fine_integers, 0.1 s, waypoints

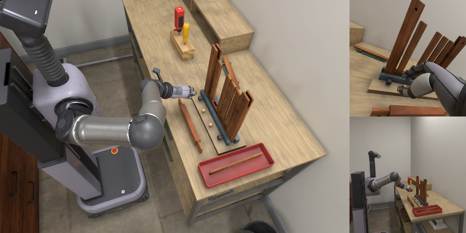R 499 -46 123, 44 28 -85, 85 -44 29, 19, tips 13 23 105, 20 55 106, 6 55 105, -8 34 55. Base. Camera 249 -605 877, 18 52 -84, 95 -32 1
49915,-4610,12279,25242,16526,8440,1923,1275,2316,10486,2023,5479,10577,552,5520,10499,-829,3399,5550,0,0,0

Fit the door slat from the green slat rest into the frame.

50068,-4437,12147,25275,16463,8433,2022,1283,2224,10485,2024,5472,10578,555,5526,10496,-831,3398,5559,1733,3765,-47
